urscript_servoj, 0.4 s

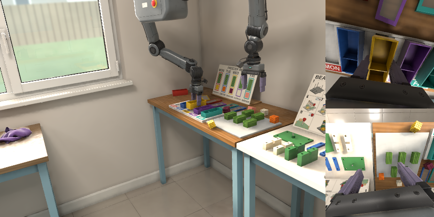R joints 0 100 -72 115 -19 -13 98, 133 -525 1042, 0 0 -100, 0 100 0, 94. L joints 12 6 -73 71 -37 -68 -84, 197 -34 861, -2 6 -100, -17 -98 -6, 51. Torso joints 720. Base. Camera -1021 -1334 1400, 56 77 -30, 79 -60 -9
servoj([-0.0011, 1.7529, -1.2488, 2.0027, -0.3242, -0.2285, 1.7070]) # right
rq_move(0) # right
servoj([0.2040, 0.1085, -1.2732, 1.2378, -0.6407, -1.1884, -1.4578]) # left
rq_move(116) # left
set_torso([0.720])
set_base([0.000, 0.000, 0.0000])

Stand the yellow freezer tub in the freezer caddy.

servoj([0.2109, 0.1054, -1.2857, 1.2170, -0.6278, -1.1692, -1.4621]) # left
rq_move(129) # left
